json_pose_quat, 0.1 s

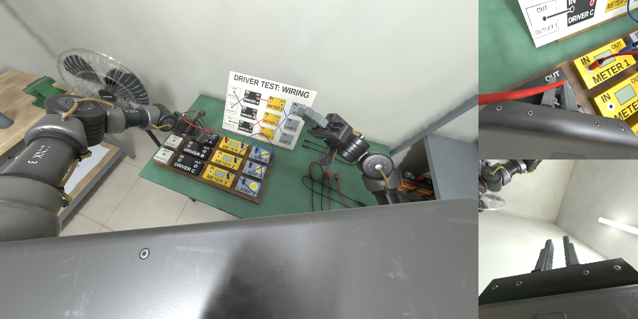R 416 -213 418, 28 81 51, -70 -19 69, 20. L 638 92 65, 26 -53 -81, -91 -42 -1, 12. Base. Camera 111 -5 733, 49 -5 -87, -9 -100 0
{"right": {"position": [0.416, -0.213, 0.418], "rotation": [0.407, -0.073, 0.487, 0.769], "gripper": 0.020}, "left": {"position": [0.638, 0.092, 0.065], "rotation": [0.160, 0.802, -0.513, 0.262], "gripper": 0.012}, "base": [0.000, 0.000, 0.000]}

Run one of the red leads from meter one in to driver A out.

{"right": {"position": [0.385, -0.261, 0.399], "rotation": [0.489, -0.033, 0.481, 0.727]}, "left": {"position": [0.637, 0.091, 0.050], "rotation": [0.157, 0.805, -0.514, 0.252], "gripper": 0.000}}
